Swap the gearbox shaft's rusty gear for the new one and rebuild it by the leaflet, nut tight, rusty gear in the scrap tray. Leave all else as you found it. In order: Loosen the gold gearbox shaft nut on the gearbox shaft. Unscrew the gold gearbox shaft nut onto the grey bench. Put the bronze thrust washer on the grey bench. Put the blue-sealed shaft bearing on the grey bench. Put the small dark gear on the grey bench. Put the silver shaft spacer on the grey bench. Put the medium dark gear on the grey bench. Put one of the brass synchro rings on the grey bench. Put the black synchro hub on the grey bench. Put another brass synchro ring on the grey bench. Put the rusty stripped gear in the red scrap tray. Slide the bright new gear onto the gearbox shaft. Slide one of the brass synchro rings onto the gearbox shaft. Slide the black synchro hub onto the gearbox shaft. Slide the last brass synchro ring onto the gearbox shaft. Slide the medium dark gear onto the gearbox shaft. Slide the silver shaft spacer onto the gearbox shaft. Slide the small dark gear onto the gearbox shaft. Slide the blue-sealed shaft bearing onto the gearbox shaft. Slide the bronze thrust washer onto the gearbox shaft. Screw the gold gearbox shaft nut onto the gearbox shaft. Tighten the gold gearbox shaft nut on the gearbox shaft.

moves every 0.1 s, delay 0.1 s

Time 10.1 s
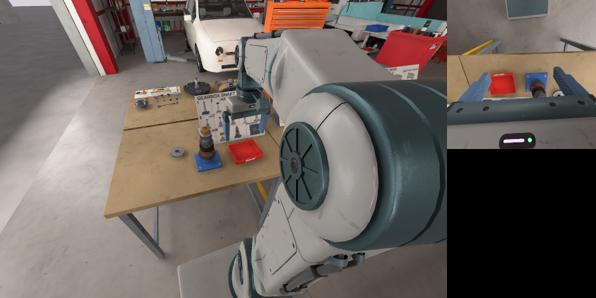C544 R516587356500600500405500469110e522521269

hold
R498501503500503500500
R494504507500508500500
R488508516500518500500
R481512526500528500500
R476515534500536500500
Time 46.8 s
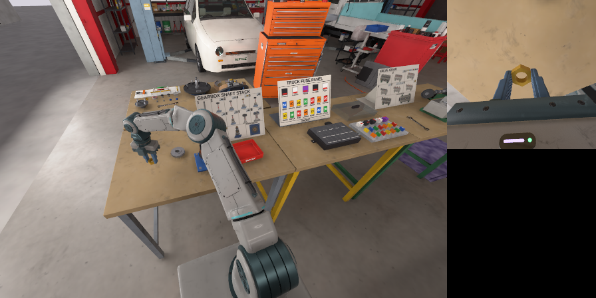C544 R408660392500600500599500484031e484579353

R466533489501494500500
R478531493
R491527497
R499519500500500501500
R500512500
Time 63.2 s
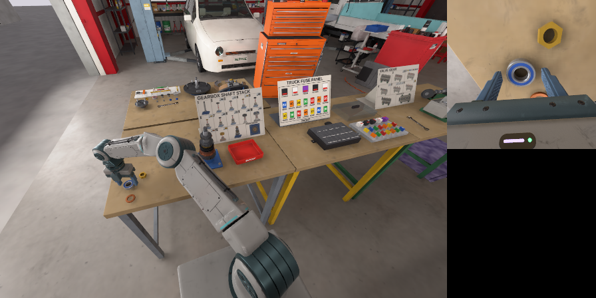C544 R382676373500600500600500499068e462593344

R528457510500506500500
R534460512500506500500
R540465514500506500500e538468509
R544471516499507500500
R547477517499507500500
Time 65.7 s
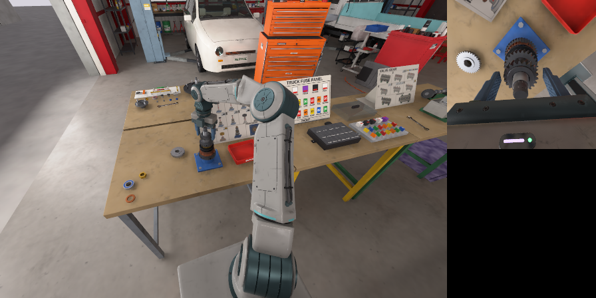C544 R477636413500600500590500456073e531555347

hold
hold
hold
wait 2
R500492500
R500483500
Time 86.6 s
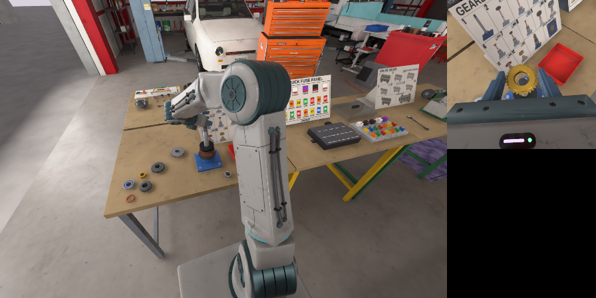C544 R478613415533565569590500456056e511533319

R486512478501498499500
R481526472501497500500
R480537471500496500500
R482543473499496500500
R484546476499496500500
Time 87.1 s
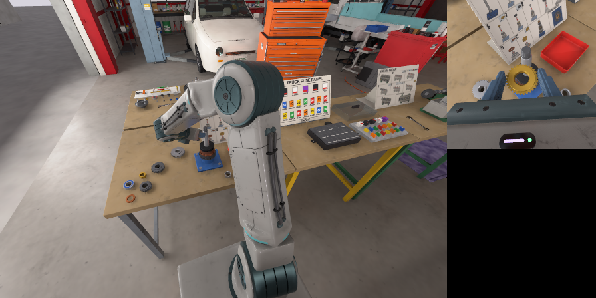C544 R469624402530564571592500461056e508533318

R485547478500496500500
R486548478500496500500e482519523
R486548479500496500500e481522525
R486548479499496501500
R486548478499497500500
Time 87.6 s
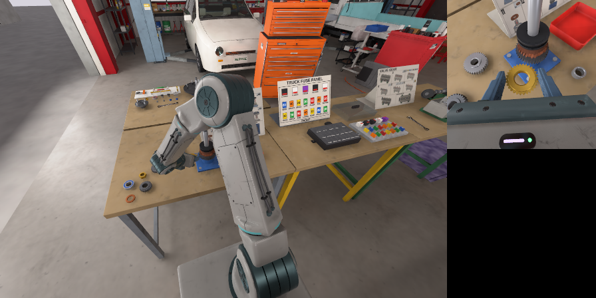C544 R461650390525564573595500468056e499542329

R487548480500497500500
R489547484500497500500
R494539489
R498530495500499500500e488525515
R499520498
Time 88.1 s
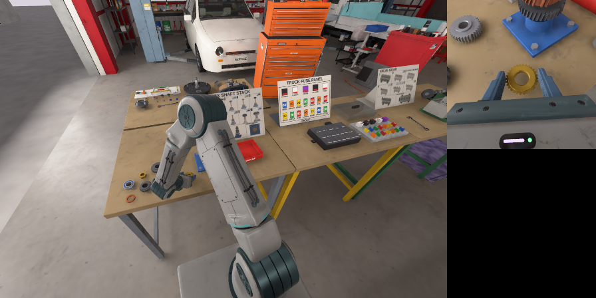C544 R456674382521564574596500472056e485557339

R500513500
R500506499
hold
hold
R500501500
R500500500499500500517
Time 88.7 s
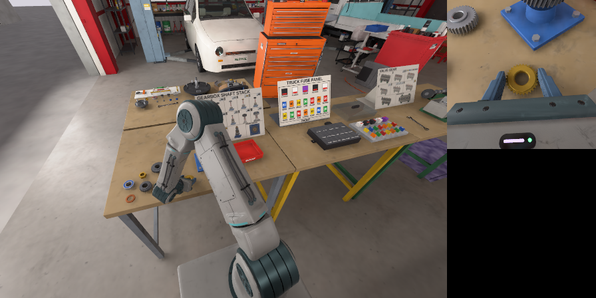C544 R455678382521564574596500473056e483563343

hold
hold
hold
R501498500
R501494501
R502488503
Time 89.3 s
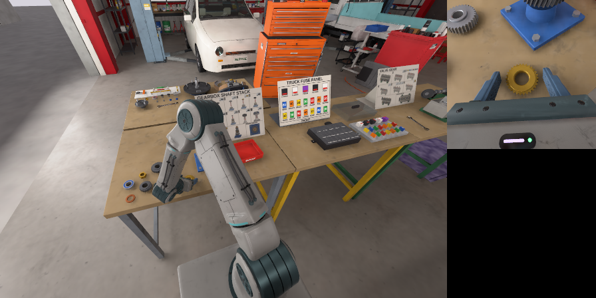C544 R455678382521565573596500473073e484562342

R508483511500502500500
R516479521500504500500
R522474529500505500500
R524468532501506500500
R524462531501507500500
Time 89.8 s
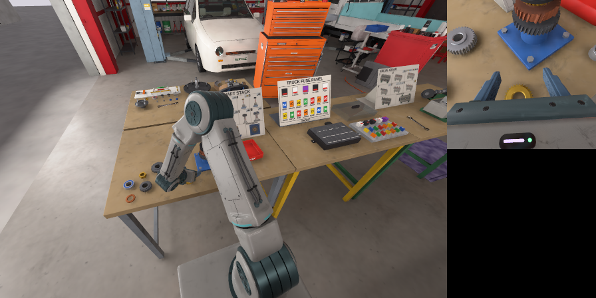C544 R461668390524565572595500468073e491555340

R522460529500507500519e525479488
R521463530500506500500e523483491
R520471530500505500500e518489495
R518487529500504500500
R515503527
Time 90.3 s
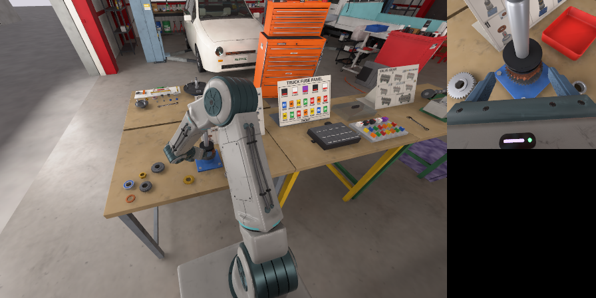C544 R473650406532564569591500458092e502545335

R511509521
R506507513
R503504505
hold
R500500500
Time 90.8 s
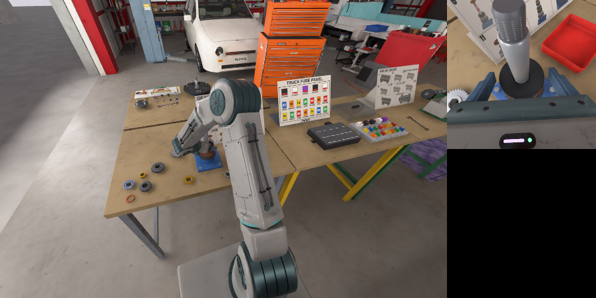C544 R478652415534564569590500456092e505548339

R500499499500500500473
hold
R500500500
hold
hold
hold
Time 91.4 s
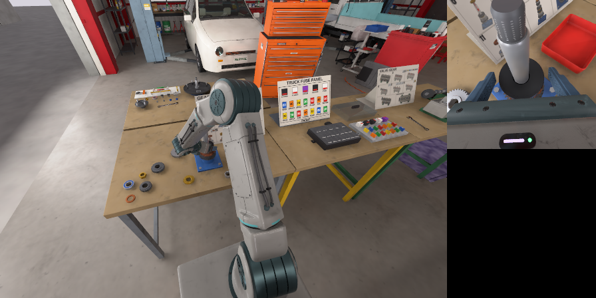C544 R478652415534564569590500456092e505548339

hold
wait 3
R500492500
R500483500
R500466500
R500452500
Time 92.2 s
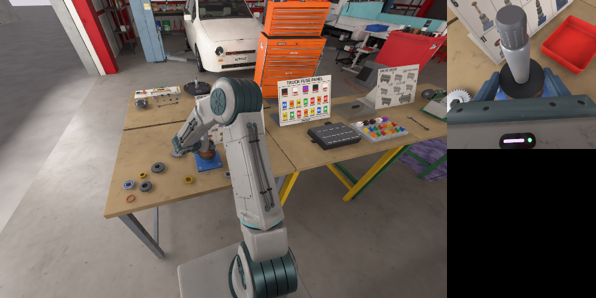C544 R478649415533565568590500456076e505547337

R500444500
R500443500
R500444500e512482475
R497447498
R491461491501499500500
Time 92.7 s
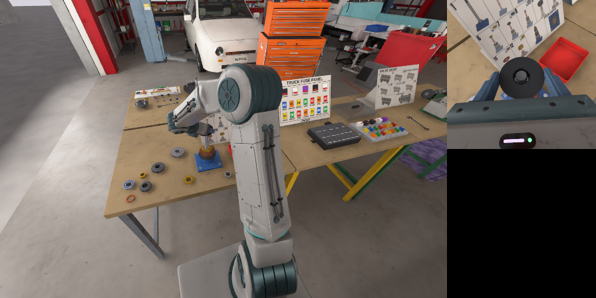C544 R478622415533565568590500456076e511535323

R481479483501497500500
R471498474501496499500
R464511468501495500500
R462520465500495500500
R463525466500495500500
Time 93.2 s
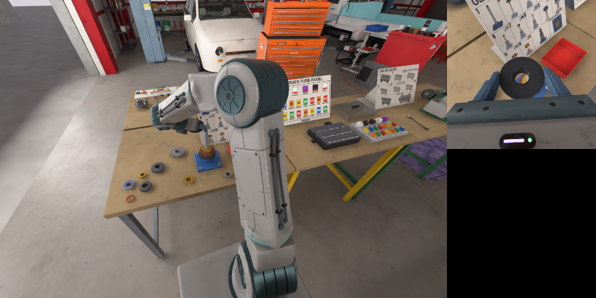C544 R467614405529564571592500461076e508532316

R465531469500494500500
R469536472500494500500
R473540475500494500500e479516518
R475543477500494500500e478520520
R477545478500495500500
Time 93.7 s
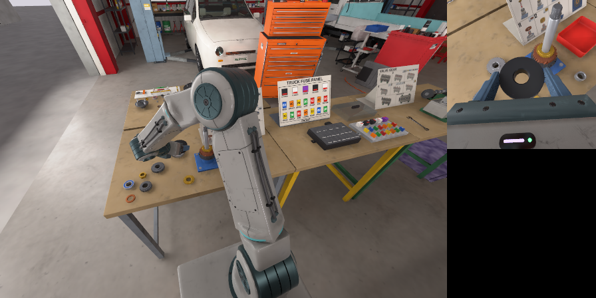C544 R449632389522564573596500471076e498537321

R477546478500495500500
R477546479500494500500
R478546480500494500500
R480546481500495500500
R482545483500496500500e472534515
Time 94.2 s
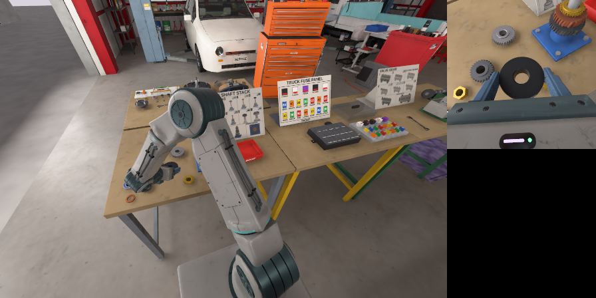C544 R436657378515564575598500481076e482551331

R488539488
R495531494
R499521498500499500500
R501512499
R501505499
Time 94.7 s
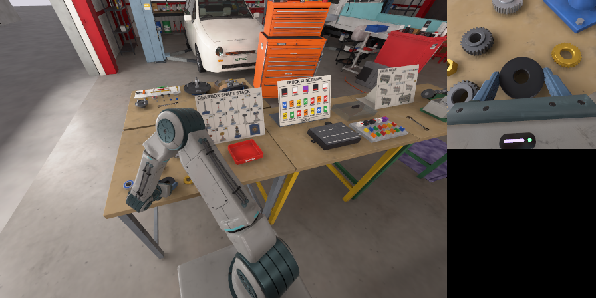C544 R431677374512564576599500485076e471566337

hold
hold
R501500499
R501500500500500500516
hold
hold
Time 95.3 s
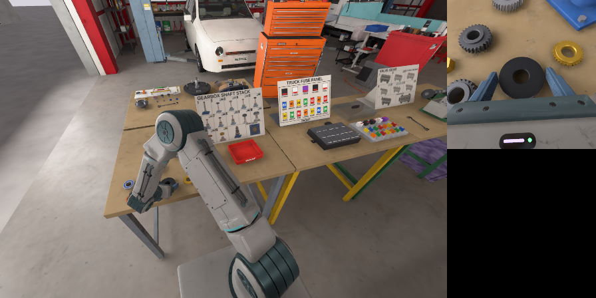C544 R431678374511564576599500486092e471566337

hold
R500499500
R500494500
R501487501
R506474504500502500500
R512463509500504500500
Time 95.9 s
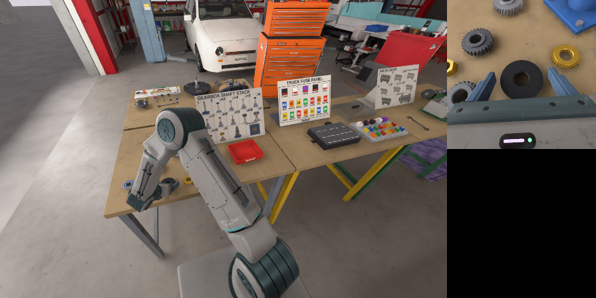C544 R431674374511564576599500485092e472564336

R521460515500506500500
R529464522500507500500e531474495
R535474528500508500500e531480500
R540482531500508500500
R542487532500508500500
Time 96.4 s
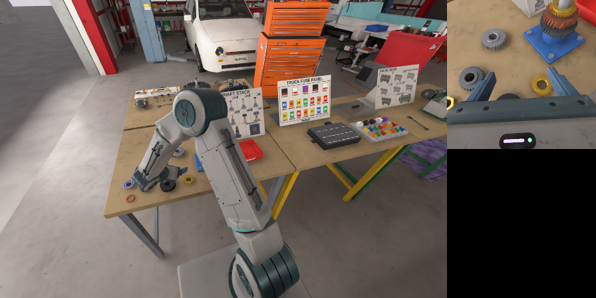C544 R445656385520564574596500473092e485551333

R542488532500508500481
R542488533500508500500
R541489532500508500500
R538493532500507500500e520499506
R533499531500505500500e517503510
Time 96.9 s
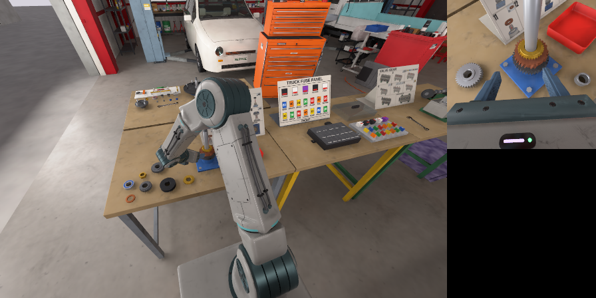C544 R468650402531564570592500460073e498545333

R525506529500503500500e511508513
R516511525
R510511518
R506507511
R503503505
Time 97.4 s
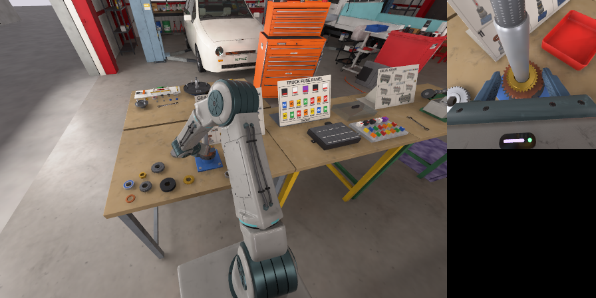C544 R478654414533565569590500456073e504549339

hold
hold
R500500500500500500473
hold
hold
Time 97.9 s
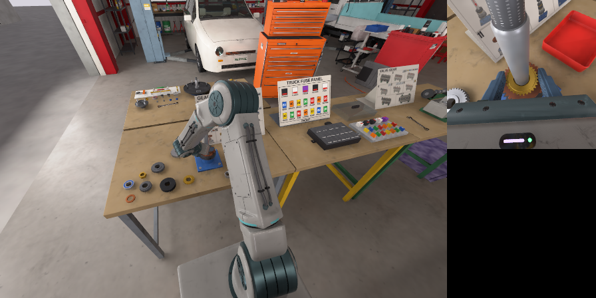C544 R478655415533565569590500456056e504550340

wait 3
R500493500
R500484500
R500468500
R500456500
R500448500
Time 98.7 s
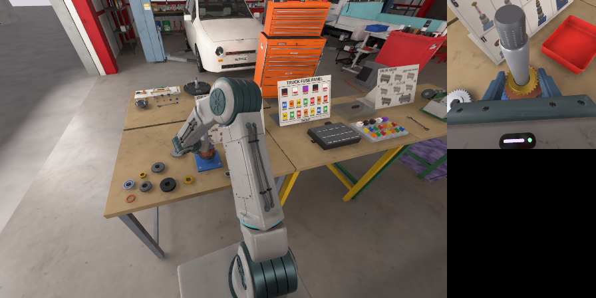C544 R478648415533565569590500456056e505546336

R500446500
R500445500e512481474
R499447500e511484477
R495457498
R488471496
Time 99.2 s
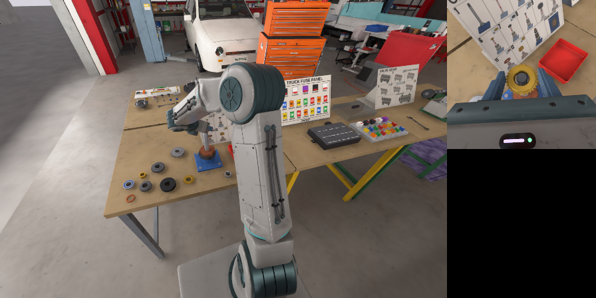C544 R478620415533565569590500456056e511535322

R476494492501501499500
R467514489
R464530488500501500500
R468539488500501500500
R475546490500501500500
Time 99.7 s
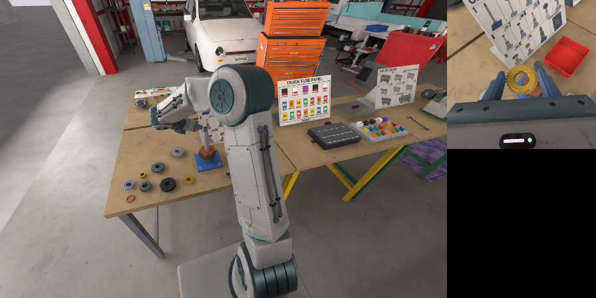C544 R465619411534564568589500455056e505537324

R479550492500501500500e478526525
R482552493500501500500
R483552494500501501500
R483551493500501500500
R484551493500501500500
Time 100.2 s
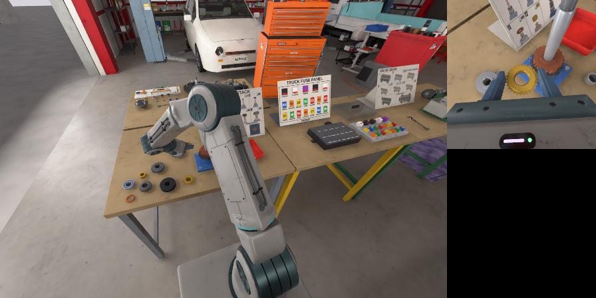C544 R454645407536564568588500453056e492551336

R485552494500501500500
R488550495e479536517
R492542497
R497532498
R499520499
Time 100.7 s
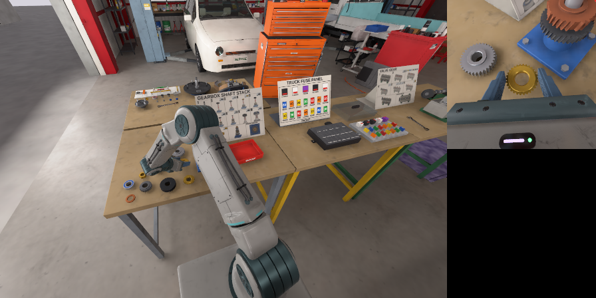C544 R447672404537564567588500452056e480569345

R500512499
R500506500
hold
hold
R500501500
